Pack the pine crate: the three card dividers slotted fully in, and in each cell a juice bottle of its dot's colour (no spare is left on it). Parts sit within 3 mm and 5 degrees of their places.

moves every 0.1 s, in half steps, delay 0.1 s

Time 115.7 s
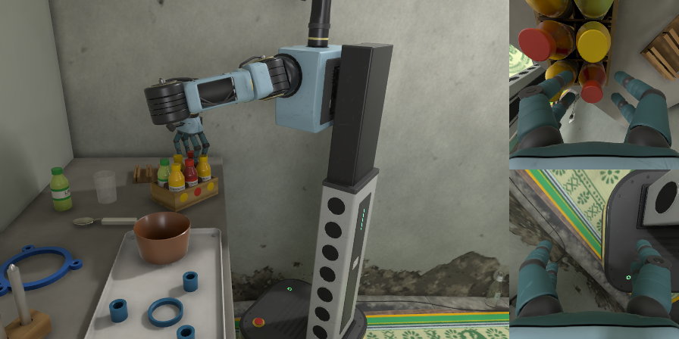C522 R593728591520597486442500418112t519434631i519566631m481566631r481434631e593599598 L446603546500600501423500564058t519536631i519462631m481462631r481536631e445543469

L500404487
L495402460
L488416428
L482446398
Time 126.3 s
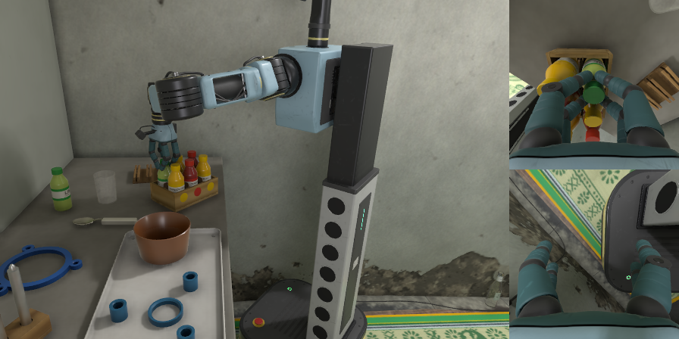C522 R593728591520597486442500418112t519434631i519566631m481566631r481434631e593599598 L428604525500600500423500564001t519508631i519491631m481490632r481509631e455537455

Lt500496498i500504498m500506497r500495497
Lt500494497i500508496m500510495r500491495
L500498500t500492496i500511495m500513495r500488495
L499490497t499491497i500512495m500514495r500487495
L497486497t499491496i500514494m500514494r500486494
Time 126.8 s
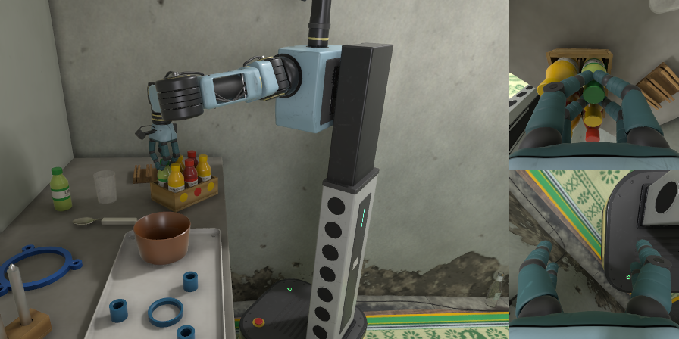C522 R593728591520597486442500418112t519434631i519566631m481566631r481434631e593599598 L428604525500600500423500564000t519506631i519492631m481492631r481507631e456537455

L499488497t499491496i500515493m500515493r500486493
hold
hold
hold
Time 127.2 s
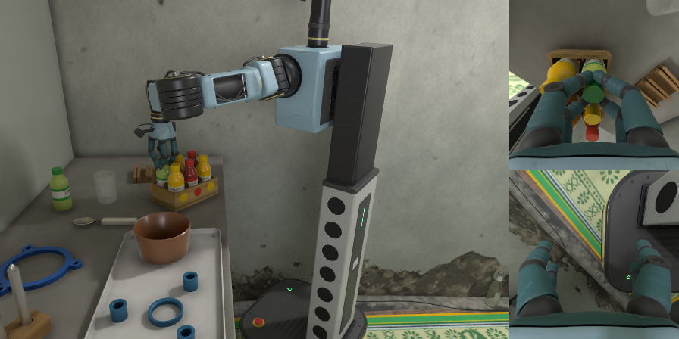C522 R593728591520597486442500418112t519434631i519566631m481566631r481434631e593599598 L427603524500600500423500564000t520505631i519492631m481493632r481507631e456537454

L502496501
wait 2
L504502501
L504506501
L504508501
L502506501
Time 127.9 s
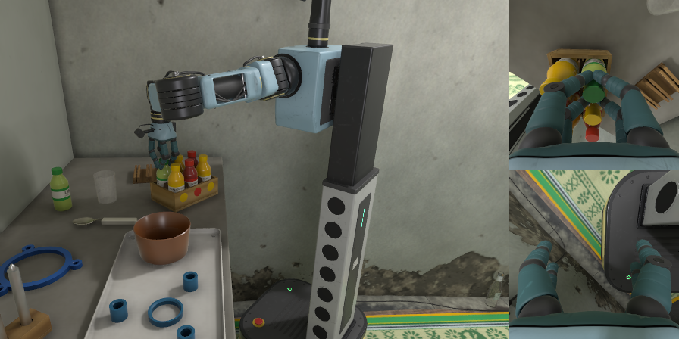C522 R593728591520597486442500418112t519434631i519566631m481566631r481434631e593599598 L428604524500600500423500564000t520505631i519492631m481493632r481507631e456537454

hold
hold
L502500501500498500500
Lt499500499i500504497m500504497r500496497
Lt499518501i500485500m500485500r500516500
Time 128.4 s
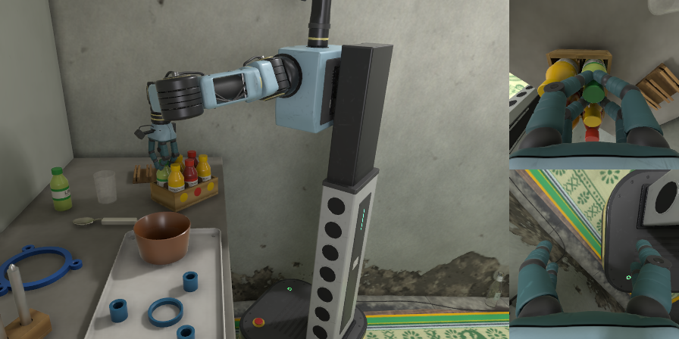C522 R593728591520597486442500418112t519434631i519566631m481566631r481434631e593599598 L427604525500600500423500564000t520505631i519492631m481493632r481507631e456537455

L502500501500498500500t499530500i500472500m500473500r500527500
Li500470500m500469500r500531500
L502496501t500518499i500478499m500477499r500521500
L502478501t500507499i500491499m500490499r500510499
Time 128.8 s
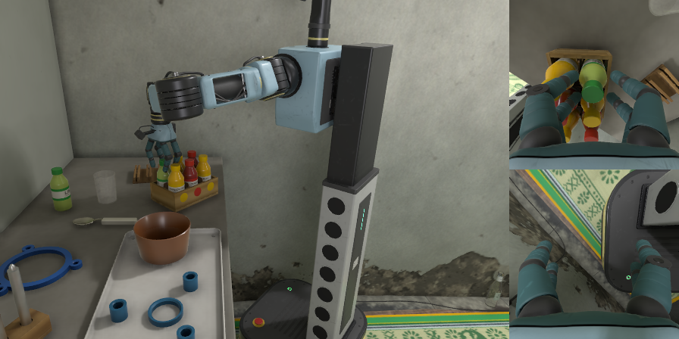C522 R593728591520597486442500418112t519434631i519566631m481566631r481434631e593599598 L427604525500600500422500563053t519534631i519465631m481465632r481534631e456537455

L503456499
L503424497
L504402489
L506400460
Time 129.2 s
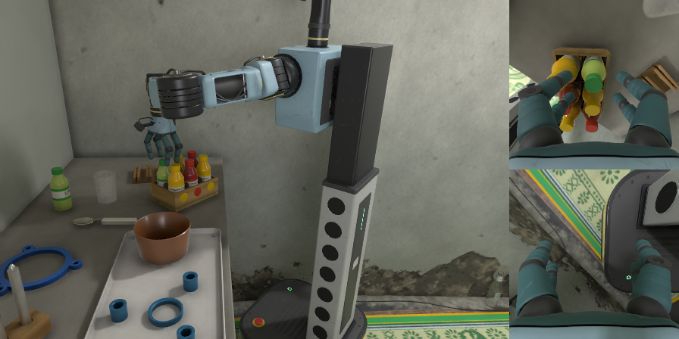C522 R593728591520597486442500418112t519434631i519566631m481566631r481434631e593599598 L428596524500600500422500563058t519537631i519463631m481462631r481537631e456536454

L509416427
L515446395e584470433
Re498500499 L516470378e604474431
L517488370e612480436
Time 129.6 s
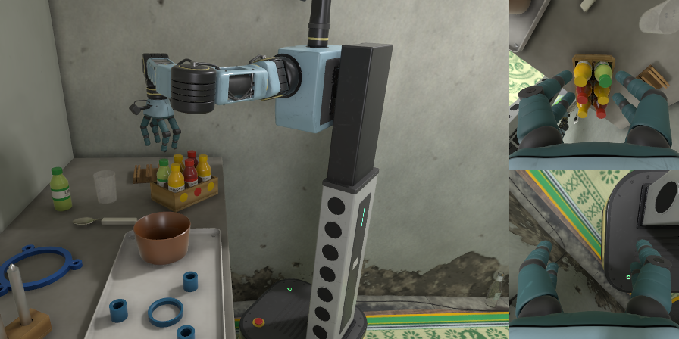C522 R593728591520597486442500418112t519434631i519566631m481566631r481434631e593599598 L429583512499600500422499563058t519537631i519463631m481462631r481537631e464531447

L518494368e618482445
L515496371
L516496380
L513496400
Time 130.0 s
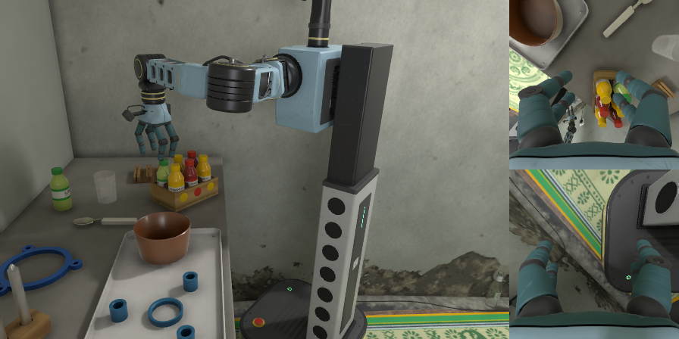C522 R593728591520597486442500418112t519434631i519566631m481566631r481434631e593599598 L431582490500600501422499563058t519537631i519463631m481462631r481537631e484528437

L510498425
L505498457
L502498482
hold
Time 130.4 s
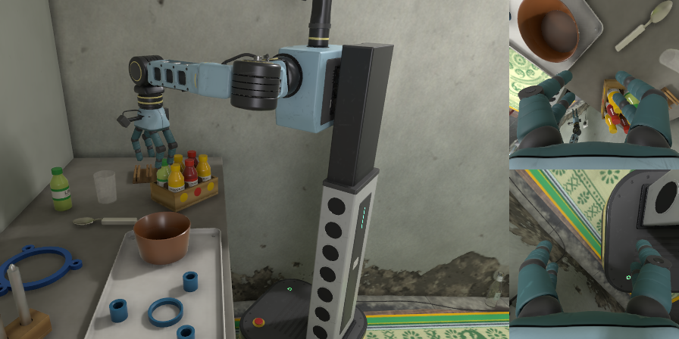C522 R593728591520597486442500418112t519434631i519566631m481566631r481434631e593599598 L433582478500600501422500563058t519537631i519463631m481462631r481537631e496526434

hold
hold
hold
hold
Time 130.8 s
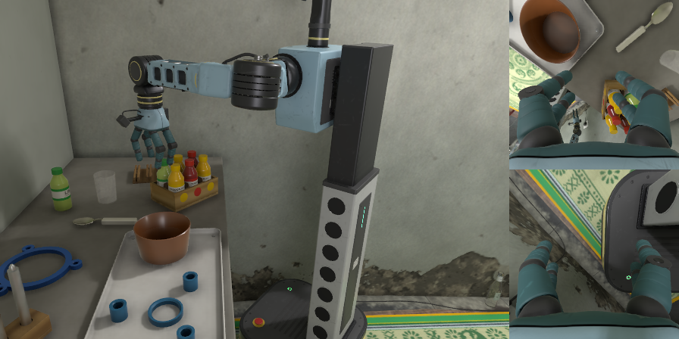C522 R593728591520597486442500418112t519434631i519566631m481566631r481434631e593599598 L433582477500600500422500563058t519537631i519463631m481462631r481537631e496526434

hold
hold
hold
hold
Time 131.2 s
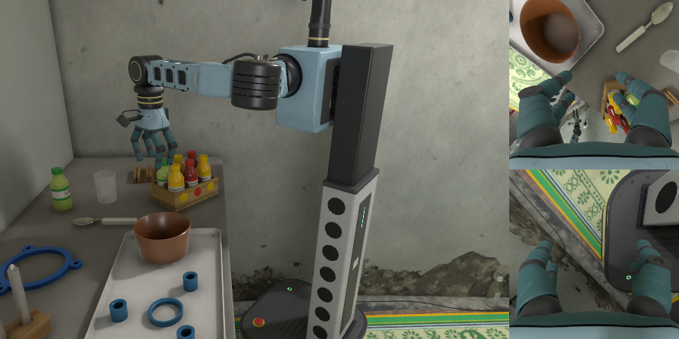C522 R593728591520597486442500418112t519434631i519566631m481566631r481434631e593599598 L433582477500600500422500563058t519537631i519463631m481462631r481537631e496526434

done
